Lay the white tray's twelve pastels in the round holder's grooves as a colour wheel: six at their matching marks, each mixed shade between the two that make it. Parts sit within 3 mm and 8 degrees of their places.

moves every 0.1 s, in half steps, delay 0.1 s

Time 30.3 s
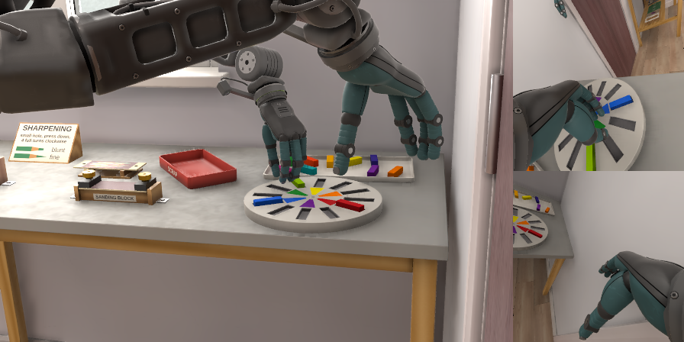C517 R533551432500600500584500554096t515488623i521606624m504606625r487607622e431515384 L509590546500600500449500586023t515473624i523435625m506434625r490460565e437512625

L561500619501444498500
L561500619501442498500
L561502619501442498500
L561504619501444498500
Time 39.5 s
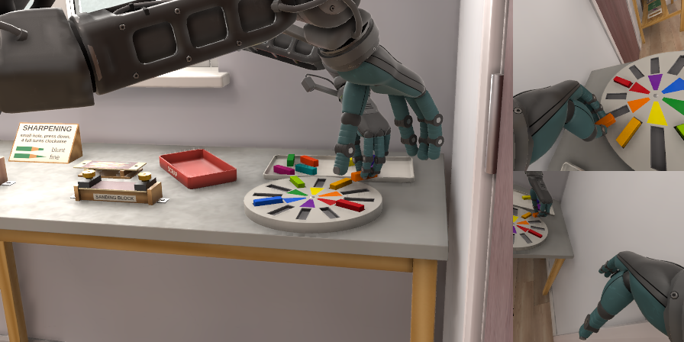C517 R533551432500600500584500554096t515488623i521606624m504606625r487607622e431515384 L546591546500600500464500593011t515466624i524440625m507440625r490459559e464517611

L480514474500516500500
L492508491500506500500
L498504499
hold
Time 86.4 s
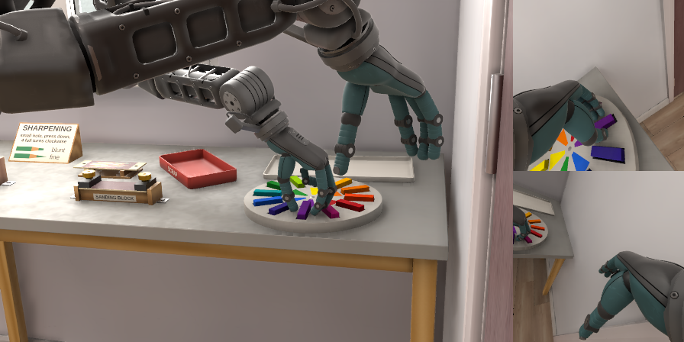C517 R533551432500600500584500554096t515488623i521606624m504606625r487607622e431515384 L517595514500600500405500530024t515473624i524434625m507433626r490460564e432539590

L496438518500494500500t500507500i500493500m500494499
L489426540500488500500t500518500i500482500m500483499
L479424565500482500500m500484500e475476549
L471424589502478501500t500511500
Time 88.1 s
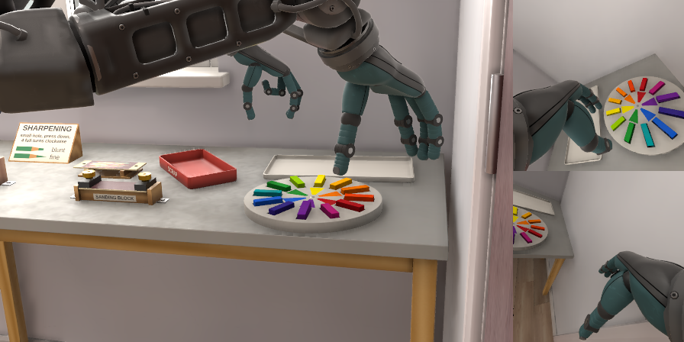C517 R533551432500600500584500554096t515488623i521606624m504606625r487607622e431515384 L503562556500600500400500492060t515491624i524416625m507416625r490460566e412518618

L505512484500504500500i500512500m500512500
L512528459500510500500t500497500i500504500m500504500e520532475
L521546435500516500500t500497500i500501500m500502500r500500499e530548458
L528560413500520500500i500504500m500504500r500500501e538558441
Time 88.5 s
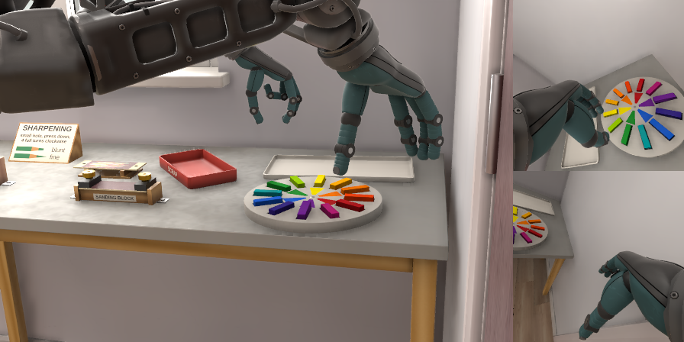C517 R533551433500600500584500554096t515488623i521606624m504606625r487607622e431515384 L505565552500600500400500496036t515479624i524428625m507427625r490460566e414521615

L531568399500524500500t500497500r500500501e545558433
L531572395500526500500t500501500i499500500m500501500
L533570396500526500500t500495499i500501499m500502499r500500499
L528564405498524499500t500498500i500501500m500501500r500500499
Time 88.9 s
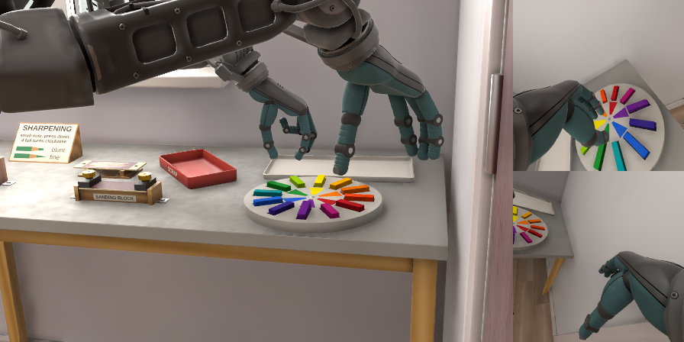C517 R533551432500600500584500554096t515488623i521606624m504606625r487607622e431514384 L511579533500600501401500512031t515477624i524431625m507431625r490460566e423533602

L523554422498520499500t500497500i500502500m500502500
L514536450500514500500t500497500i500502500m500502500r500500497
L508518473t500501500i500499500m499500500r500500501
L503506490t500501500i500499500m500499500
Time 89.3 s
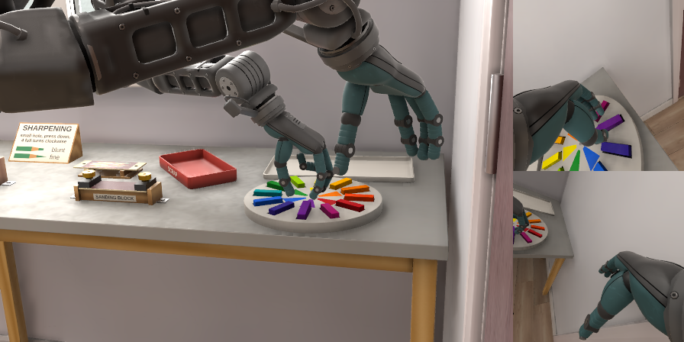C517 R533551432500600500584500554096t515488623i521606624m504606625r487607622e431514384 L516590516500600501403500526026t515474624i523432625m507433625r490460565e431539591

hold
L500500500
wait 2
L500500500504500498500
L500500497510500497500
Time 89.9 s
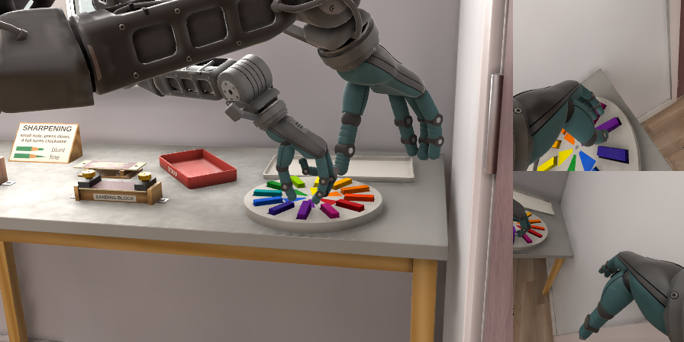C517 R533551432500600500584500554096t515488623i521606624m504606625r487607622e431514384 L516590515500600501404500527028t515475624i523431625m507432625r490460566e432540590

L498504496511500496500
L498510496511500496500
L498516499510502497500
L498518499507502498500
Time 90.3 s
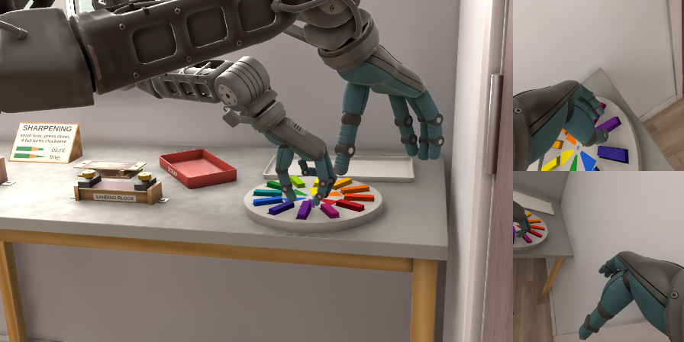C517 R533551432500600500584500554096t515488623i521606624m504606625r487607622e431514384 L516591515502600508404500527028t515475624i523431625m507432625r490460566e432540588

L500516500504500498500
L500514500t500496500i500504500m500505500
L500508500
L500504500i500504500m500505500
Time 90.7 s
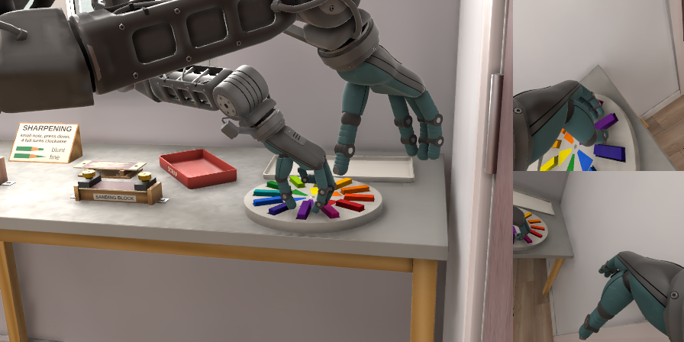C517 R533551432500600500584500554096t515488623i521606624m504606625r487607622e431514384 L516594515503599511404500527028t515474624i523431625m507432625r490460566e432541586

Lt500497500i500504500m500505500
L500502500t500497500i500504500m500505500
Li500504500m500505500
Lt500497500i500504500m500505500
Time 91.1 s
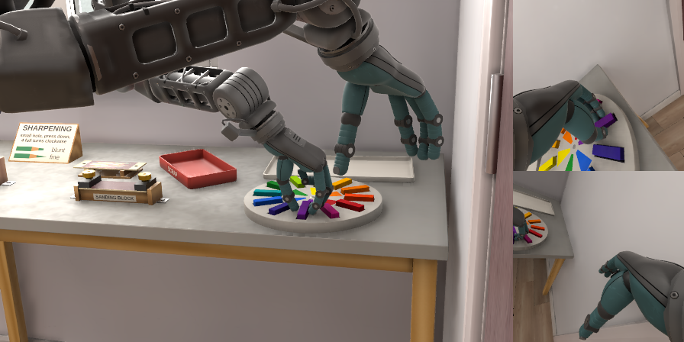C517 R533551432500600500584500554096t515488623i521606624m504606625r487607622e431514384 L516595515504599511404501527016t515469624i523438625m507440625r490460566e432541586

Lt500501500i500504500m499500500
Li500504500
Lt500499500i500499500m500502499
L499496502t500494499i500501499m500505499r500500498
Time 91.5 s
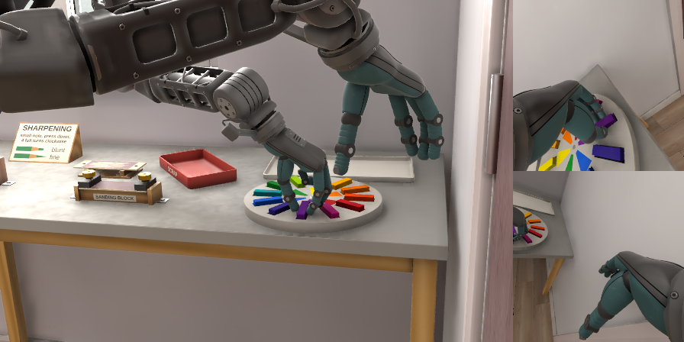C517 R533551432500600500584500554096t515488623i521606624m504606625r487607622e431514384 L516595515504599511404501527014t515470624i524442625m506441626r490460566e432541586

L499490502t500493499r500500497
L500482500496500502500i500502499
L501478498493500502500m500504498r500500497e506496512
L503486500490498503500r500500497
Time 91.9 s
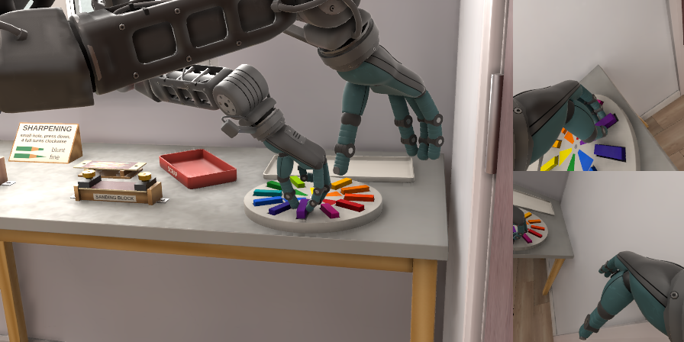C517 R533551432500600500584500554096t515488623i521606624m504606625r487607622e431514384 L516593515503599510404500527012t515468624i524441625m506442626r490460564e432541587

L504500501490498503500r500500497
L502508501489498504500r500499498
L502508501489500504500
hold
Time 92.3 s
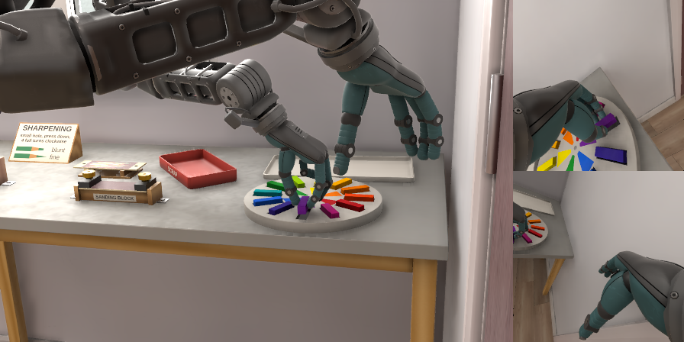C517 R533551432500600500584500554096t515488623i521606624m504606625r487607622e431515384 L517593514501600503403500526012t515469625i524441625m506443626r490459560e432540589

hold
hold
hold
hold
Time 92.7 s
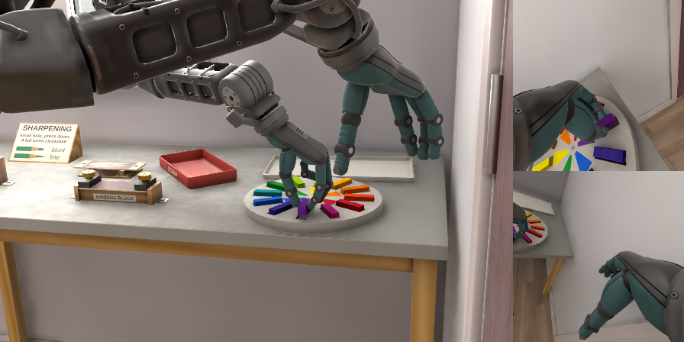C517 R533551432500600500584500554096t515488623i521606624m504606625r487607622e431515384 L517593515500600500403500526012t515469625i524441625m506443626r490459560e432540589

L500500500500502500500r500500499
L500504503500508500500
L500506503500510500500
L500510503
L500512500
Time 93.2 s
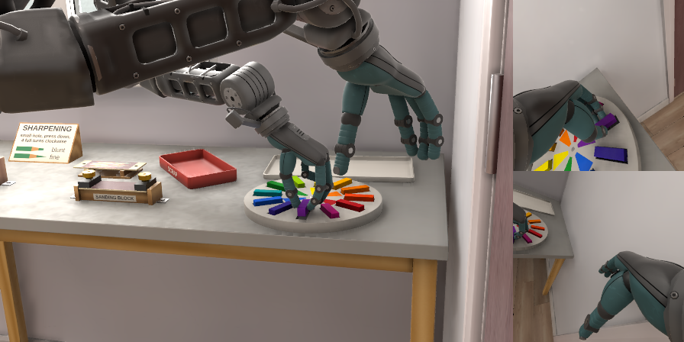C517 R533551433500600500584500554096t515488623i521606624m504606625r487607622e431515384 L517594515500600500405500531012t515469625i524441625m506443626r490459559e433539591

L498512499
L499508502
hold
L499504502500500500500
hold
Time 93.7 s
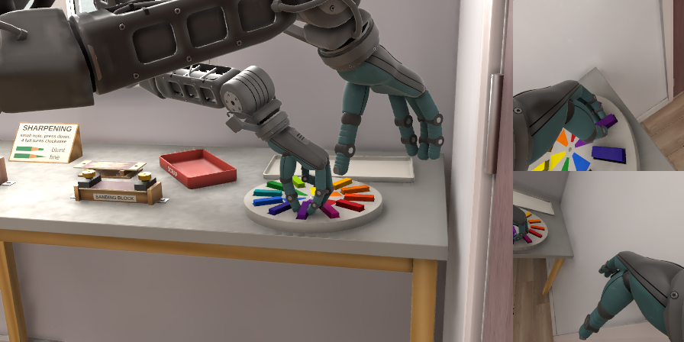C517 R533551432500600500584500554096t515488623i521606624m504606625r487607622e431515384 L517595515500600500405500531011t515469625i524441625m506443625r490459559e433539591

L500500500
L499500502
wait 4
Lt500494498i499501500m500503499
Lt500498499i500501500m500501499
Lt500501500i500499500m500499500
Lt500503500i500498500m500498500
Lt500505500i500495500m500496500
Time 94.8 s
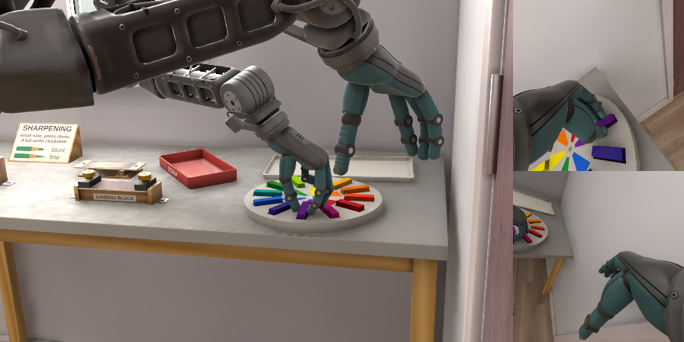C517 R533551432500600500584500554096t515488623i521606624m504606625r487607622e431515384 L517595515500600500405500531013t516469624i524440625m506442625r490459559e433539591

Lt500505500i500494500m500491500r500501502
Lt500502500m500493500r500501504
Lr500501505
Li500499500r500500504
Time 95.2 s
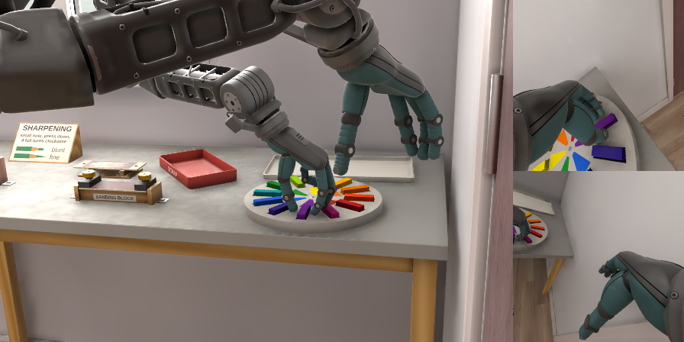C517 R533551432500600500584500554096t515488623i521606624m504606625r487607622e431515384 L517596515500600500405500531025t515474624i524434625m506434625r490460562e433539591

L500492500r500500503
L500484500
L499464504
L499442512500498500500t500502500i500497500m500497500
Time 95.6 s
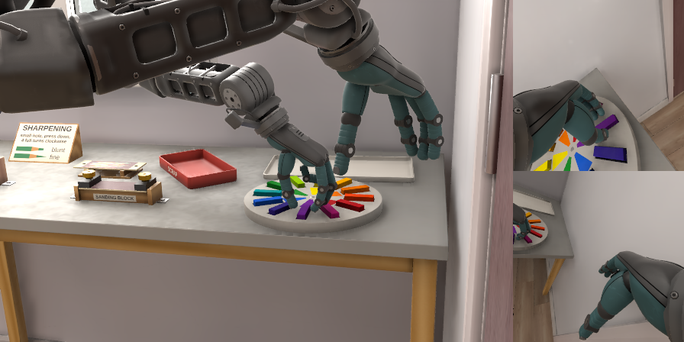C517 R533551432500600500584500554096t515488623i521606624m504606625r487607622e431515384 L517593515500600500405500531025t515473624i524434625m506433625r490460566e433539591

L491428534500492500500t500514500i500485500m500485500
L483424558500486500500t500517500i500483500m500483500
L473424583500480500500
L469424598500476500500
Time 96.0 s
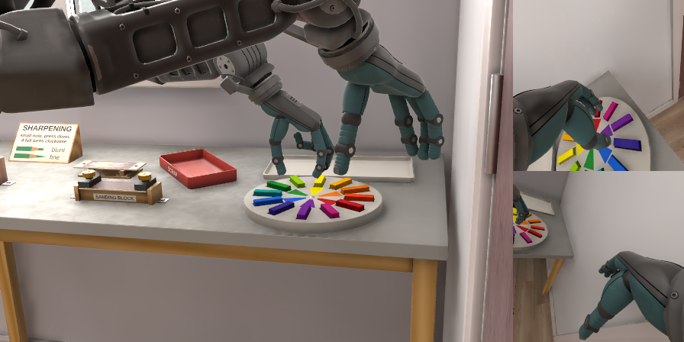C517 R533551432500600500584500554096t515488623i521606624m504606625r487607622e431515384 L514578523500600500403500524053t515487624i524419625m507418625r490460566e430537596

L466428605500474500500e455448574
L467434607502476501500e456438575
L471452599502478501500e457436568
L473474586500480500500e457436555
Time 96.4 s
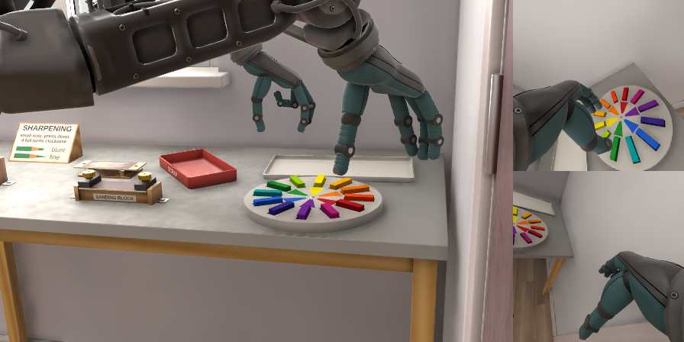C517 R533551432500600500584500554096t515488623i521606624m504606625r487607622e431515384 L508565543500600500400500509060t515491624i524416625m507416625r490460566e420526611

L479492560500484500500e468452538
L488498534
L497502513502496501500
hold
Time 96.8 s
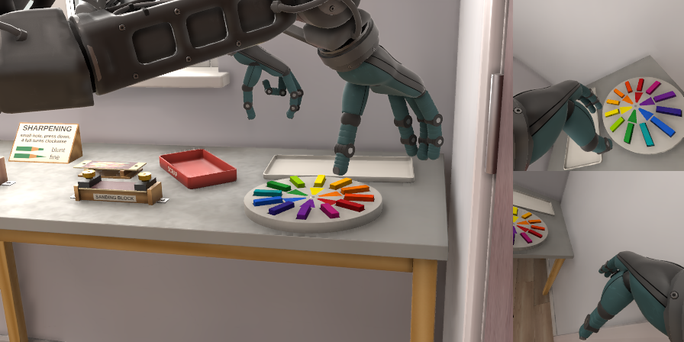C517 R533551432500600500584500554096t515488623i521606624m504606625r487607622e431515384 L503562556500600500400500498060t515491624i524416625m507416625r490460566e413516620

L500500500500500500500
hold
hold
hold
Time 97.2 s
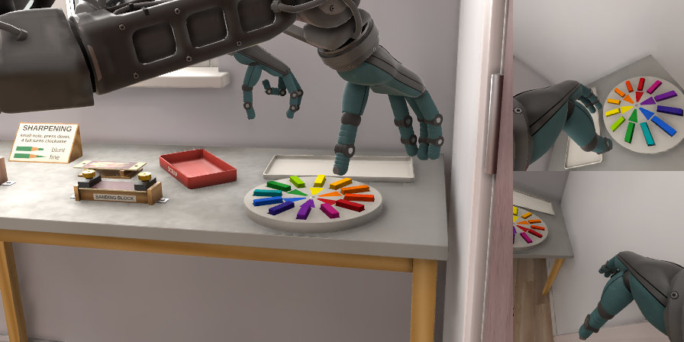C517 R533551432500600500584500554096t515488623i521606624m504606625r487607622e431515384 L503562556500600500400500497060t515491624i524416625m507416625r490460566e413515620

hold
hold
hold
hold
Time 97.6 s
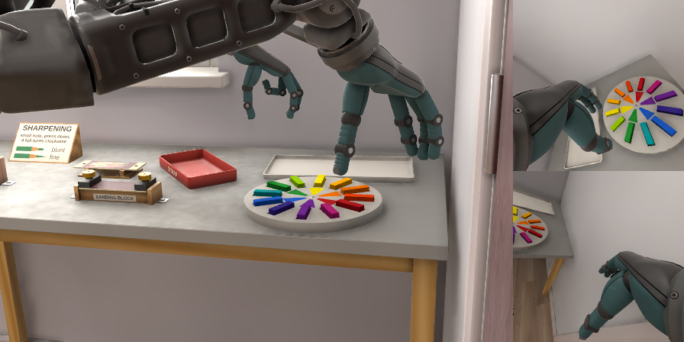C517 R533551432500600500584500554096t515488623i521606624m504606625r487607622e431515384 L503562556500600500400500497060t515491624i524416625m507416625r490460566e413515620

hold
hold
hold
hold
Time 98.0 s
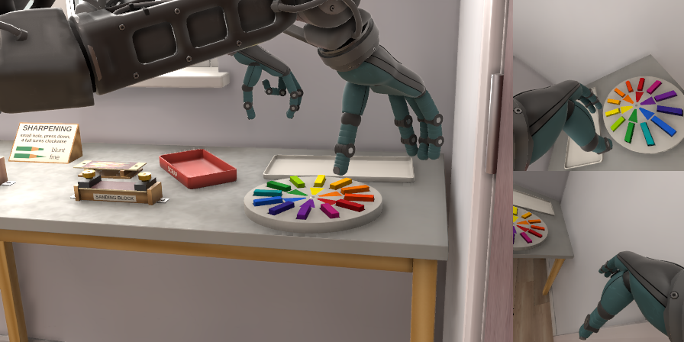C517 R533551432500600500584500554096t515488623i521606624m504606625r487607622e431515384 L503562556500600500400500497060t515491624i524416625m507416625r490460566e413515620

done
